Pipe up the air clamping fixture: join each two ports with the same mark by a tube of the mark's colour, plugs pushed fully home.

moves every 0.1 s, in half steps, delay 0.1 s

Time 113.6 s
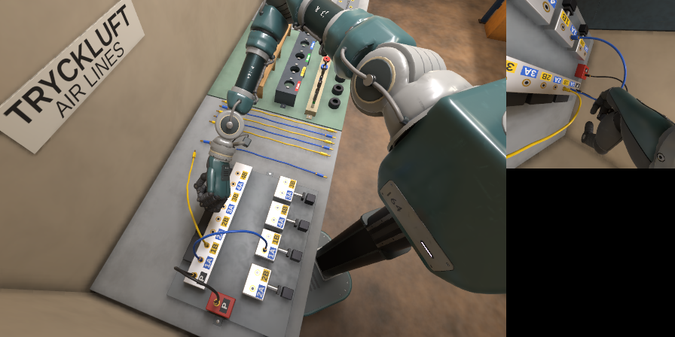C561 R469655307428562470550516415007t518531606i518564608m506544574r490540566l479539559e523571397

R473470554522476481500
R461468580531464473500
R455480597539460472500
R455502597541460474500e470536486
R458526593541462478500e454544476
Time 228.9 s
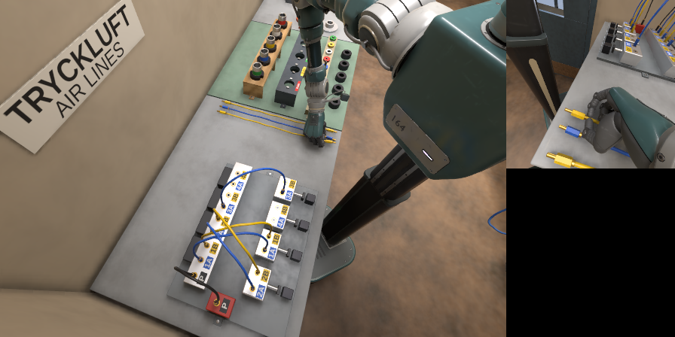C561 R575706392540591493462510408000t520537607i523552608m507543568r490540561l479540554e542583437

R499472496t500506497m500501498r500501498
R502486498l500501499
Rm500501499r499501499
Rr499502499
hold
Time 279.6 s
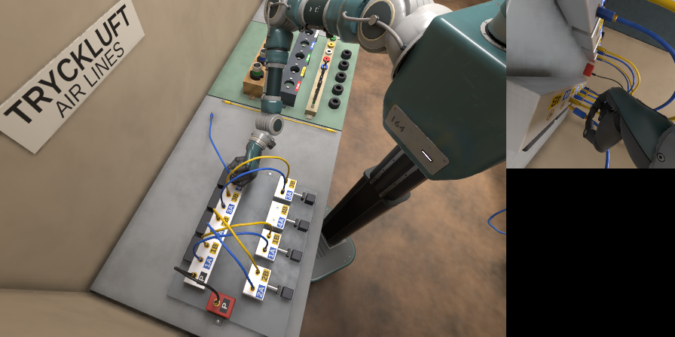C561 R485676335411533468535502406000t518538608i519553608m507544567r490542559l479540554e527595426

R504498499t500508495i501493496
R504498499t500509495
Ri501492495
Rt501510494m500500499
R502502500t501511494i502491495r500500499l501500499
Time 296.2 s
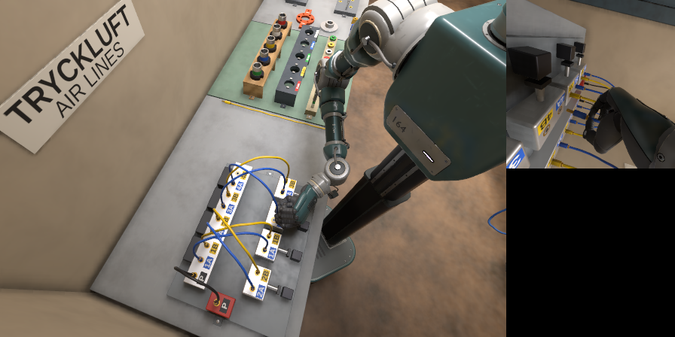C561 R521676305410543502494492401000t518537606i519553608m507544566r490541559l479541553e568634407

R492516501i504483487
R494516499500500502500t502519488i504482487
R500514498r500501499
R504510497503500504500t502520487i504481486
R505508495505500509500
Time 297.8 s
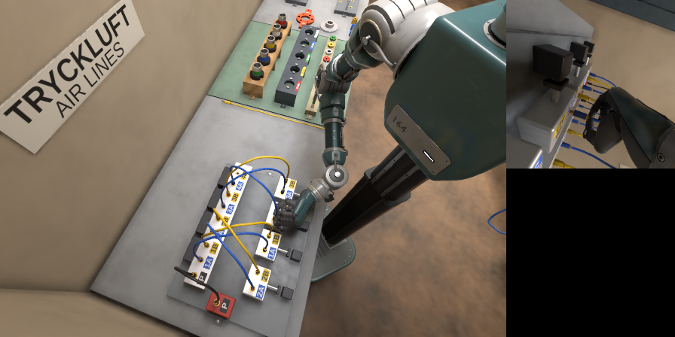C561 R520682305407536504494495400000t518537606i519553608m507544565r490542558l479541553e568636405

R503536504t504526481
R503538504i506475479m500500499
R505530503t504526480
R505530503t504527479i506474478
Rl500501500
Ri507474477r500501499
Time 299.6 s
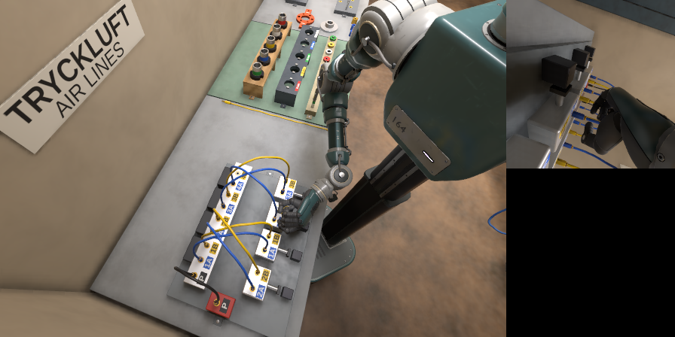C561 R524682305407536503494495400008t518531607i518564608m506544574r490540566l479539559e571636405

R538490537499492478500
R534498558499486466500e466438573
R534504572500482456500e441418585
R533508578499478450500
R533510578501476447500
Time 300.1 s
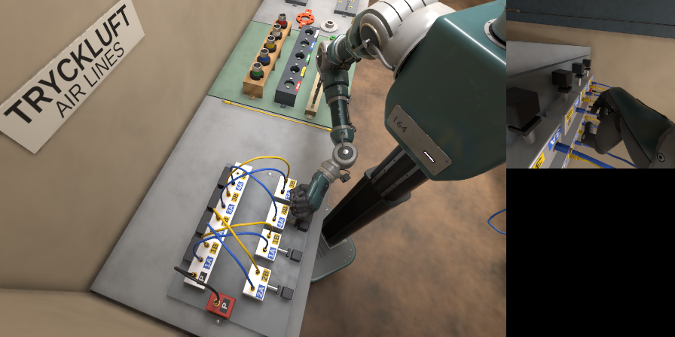C561 R535681317418558495503495400007t518531607i518564608m506543574r490540566l479539559e566623420

R531512578504474445500
R533512576506474445500
R531514578508474444500
R534516582511476446500
R536518584513480450500
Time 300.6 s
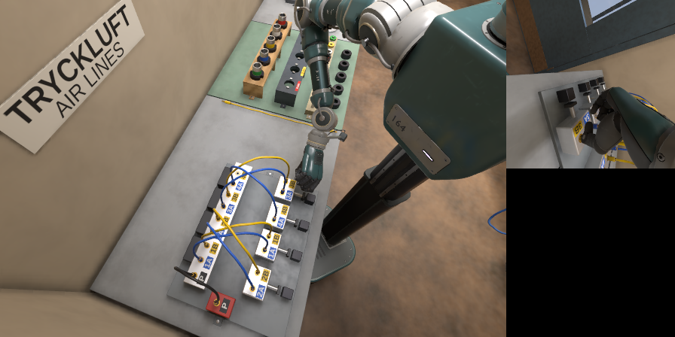C561 R545685337457589483522492403007t518531607i518564608m506543574r490540566l479539559e546596434

R538518584514484454500
R533516576515488462500
R527514565514494470500
R526514557513498476500
R531516560511498478500
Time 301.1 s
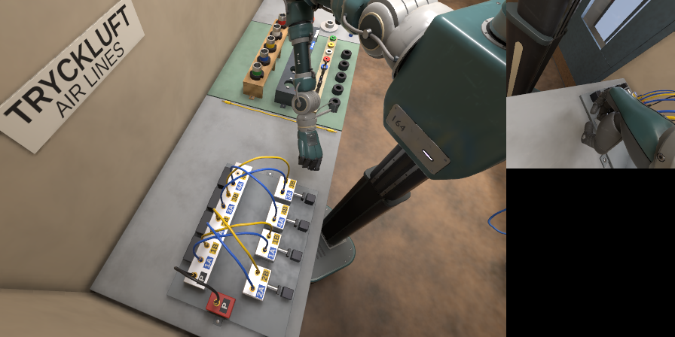C561 R554689356493599490531492405007t518531607i518564608m506543574r490540566l479539559e534580434

R539518577515502476500
R548522596518508473500
R553526608521514477500
R556526611521520479500
R553524606520522483500
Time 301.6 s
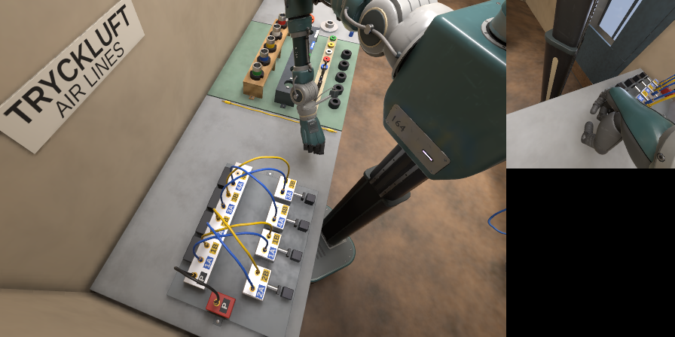C561 R564694377514599502527498404007t518531607i518564608m506543574r490540566l479539559e534576435

R548522596518522483500
R542520585516518486500
R536516572512514486500
R528512555510510486500
R519508538507508489500
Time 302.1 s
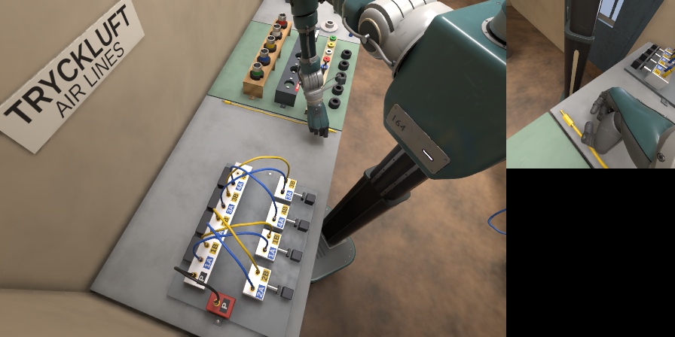C561 R577700405531594513509511401007t518531607i518564608m506543574r490540566l479539559e536576436

R511506523503504494500
R510502513503502495500
hold
hold
R500500498
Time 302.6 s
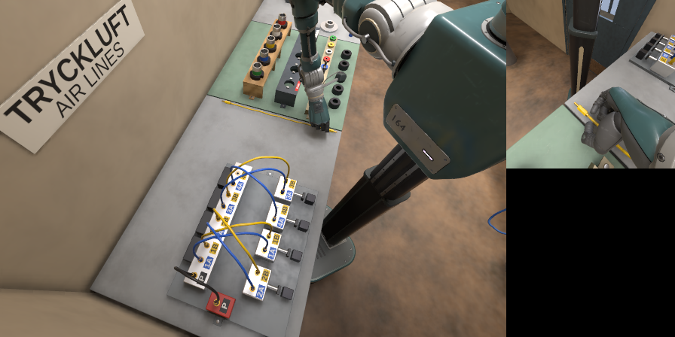C561 R581701411538591515506514401007t518531607i518564608m506543574r490540566l479539559e537577436

hold
hold
R501504494
R501512490500498500500
R502518488
R500522488500498500500
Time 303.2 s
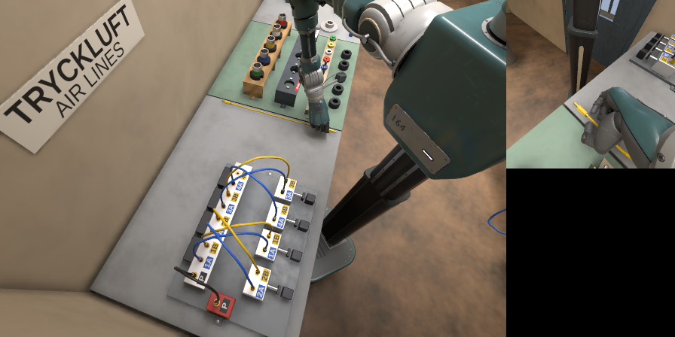C561 R581702411538591515506514401007t518531607i518564608m506543574r490540566l479539559e537578436

R501522492
R501520494
R502514498
R500510498
R500508500
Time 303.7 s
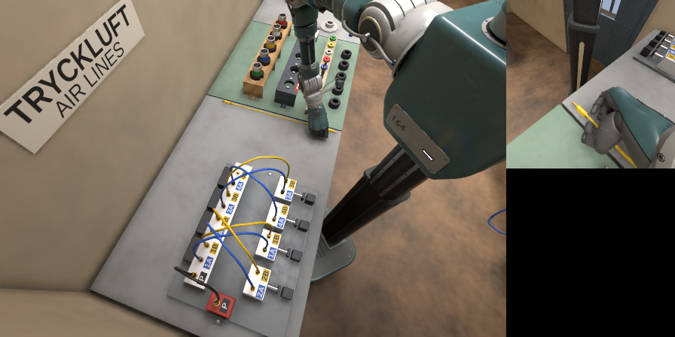C561 R581707409538591515507514401007t518531607i518563607m506543574r490540566l479539559e538583436

hold
hold
R500506502502500500500t500504500i500497502
hold
Rt500504500
Ri500497501
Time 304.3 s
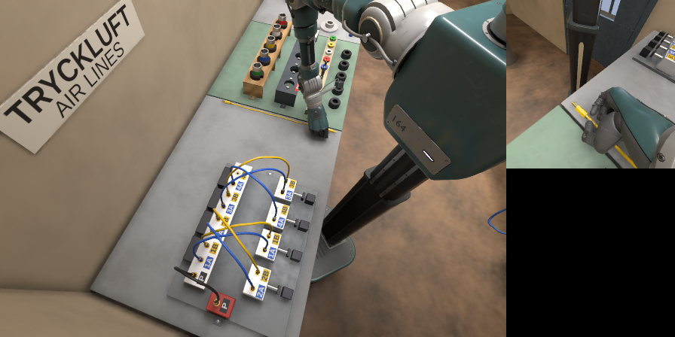C561 R581708408538591514507513401003t518533607i518560607m506543574r490540566l479539559e538584435

Rt500502499i500497501
Rt500502499i500496501
Rt500503500i499502501
Rt500503500
Rt500503500
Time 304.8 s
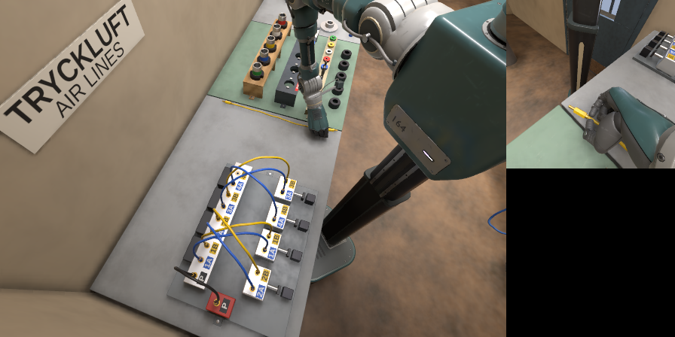C561 R581708408538591515507513401000t518537606i519556607m506543574r490540566l479539559e538584435

Rt500504500
Rt500504500
Rt500504500
Rt500504499
Rt501501498i500499500
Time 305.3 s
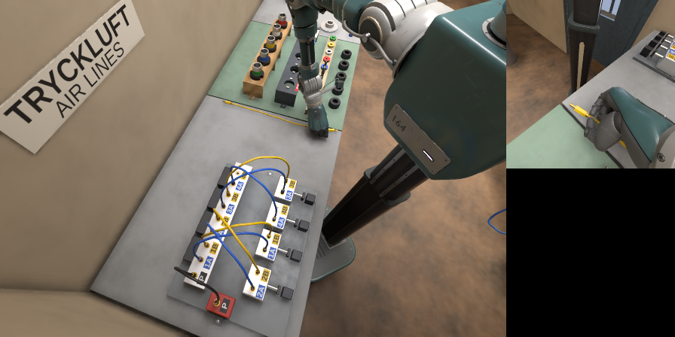C561 R581708409538591515507513401000t517540607i518558607m506544574r490540566l479539559e538584435

Rt501505497i501496499m500500498r500500498l500501499
Rt501508495i501493497m500500497r500500497l501500497
R500502500t501509495i501493497m500500497l501501497
R500494502m500500497r500500497
R498480502m500500497r500500497l501501498
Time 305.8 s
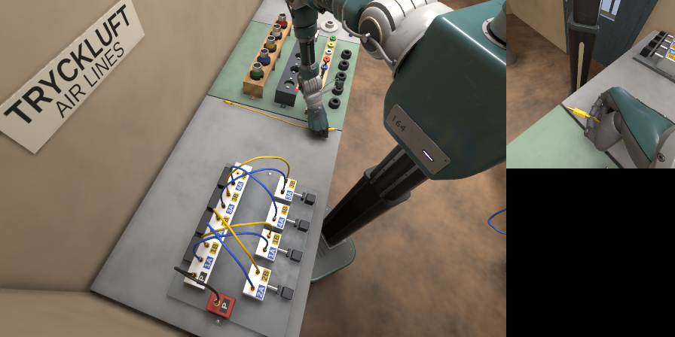C561 R581708409538591515507513401000t517541606i519557606m506544572r490540563l479539557e538584436

R500462498t501508495m500500497l500500498
R501456496t501505497i501497499m500500497r500500497l500500498
R502462498t501504497m500500497l500500498
R500476498m500500497r500501497l500501498
R500490498i500497499m500500497
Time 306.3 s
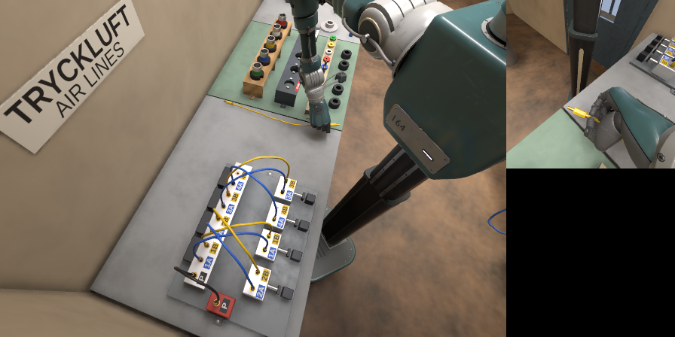C561 R581700409538591516507514401000t518541607i519557607m506544567r491540559l479540553e536576436

Rm500501498l500501499
Rr499501499
hold
Rr499501499
hold
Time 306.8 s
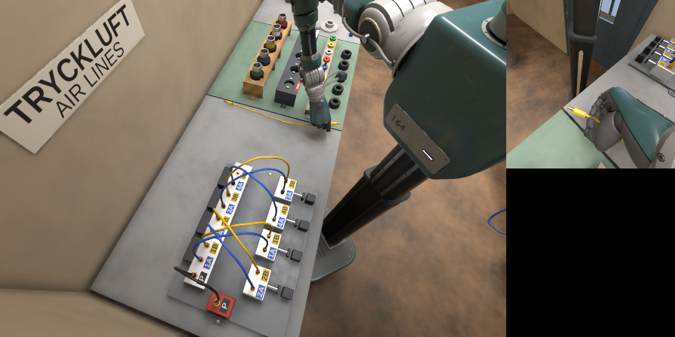C561 R581699409538591516507514401000t517540607i519557607m506545564r490542557l478541552e536575436

hold
R499500496
hold
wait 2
R495498495499498504500t501506497i501496499
R488494490499498508500t502511494i502492496m500500501r500500501l500500501
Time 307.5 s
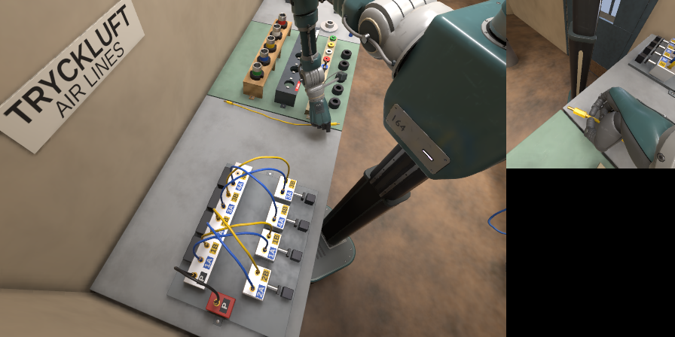C561 R581699409538591516507514401000t517540607i519557607m506545564r490542557l478541552e536575436

R473488478497496519500t502515490i502488493
R461484469496496529500t502516490i502487493m500500499r500501500l500500499
R455482464495494535500r500501499
R454482462493494537500
R450482461493492537500r500500499
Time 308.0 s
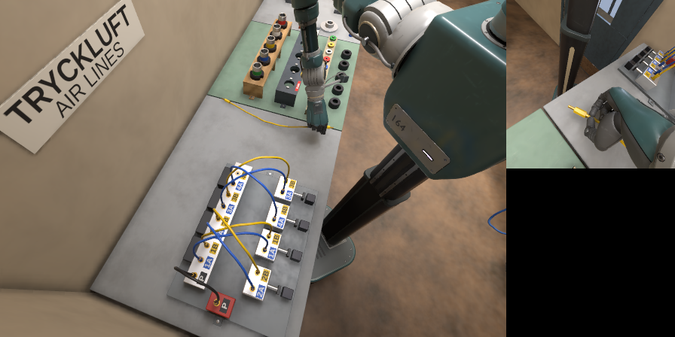C561 R571696402517598513508512401000t517541607i519557607m506545563r490543557l478541551e535571436

R441478454492492546500t503516489
R427476444490492556500l500501500
R421474440490492560500t503517488i503485491
R419476439491490562500t504520485i504483489
R419476439489492562500i504482489
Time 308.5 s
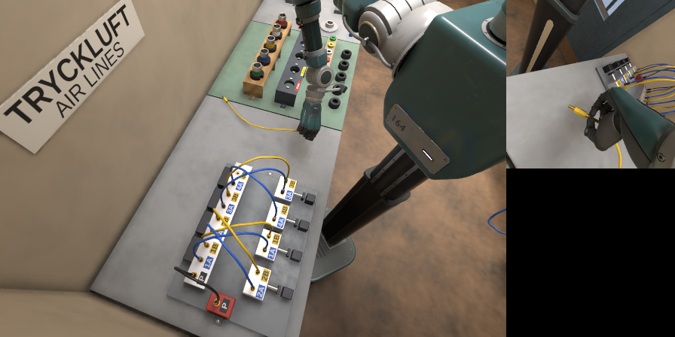C561 R552690389472596505510509401000t517541607i519556607m506545563r490543556l478542551e534567436

R419478439487492562500i504483489
R419478439486492560500t503517488i503486491m500501499r500501499l501500499
R416478437488494560500t503516489i503486492
R414478437488494560500i503487492
R414480437488496558500l500500501
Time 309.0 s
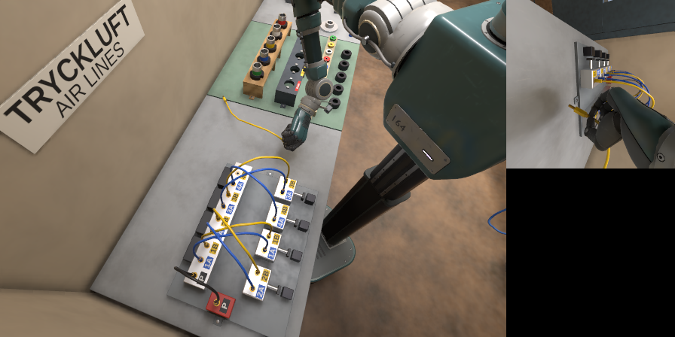C561 R528683373427568493513504401000t517541607i519556607m506546562r490544556l478542550e536575436

R412480436487496550500
R410478436490496542500
R408478436494498527500
R412482436498498514500m500499501
R423490444499500506500t503518488i503485491
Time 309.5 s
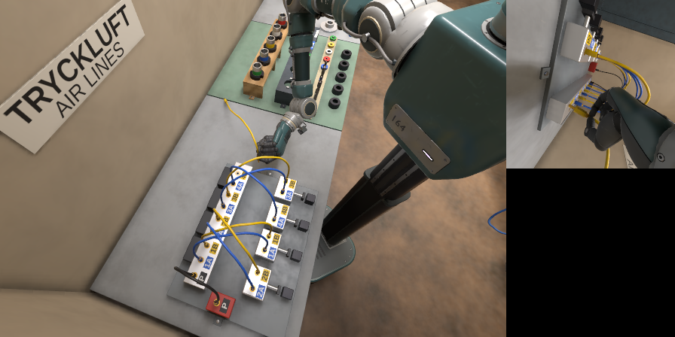C561 R504676357408537487515501401000t517541607i519556607m506546562r490544556l478542551e538588434

R435496455t504521485i504483489
R451500465t504523482i504480486
R466504474t504520485i504482489
R481504482t504521484i504482488m500501499l501500500
R490504489t503517488i503486491
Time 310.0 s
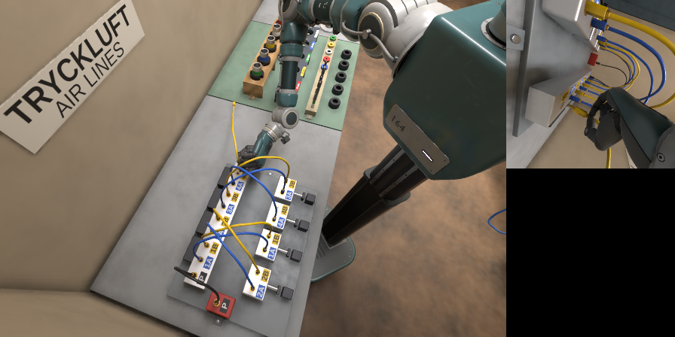C561 R491676348407535487515501401000t517542607i519556607m506545563r490544556l478542551e536594431

Rt503516489i503486492
hold
hold
hold
hold
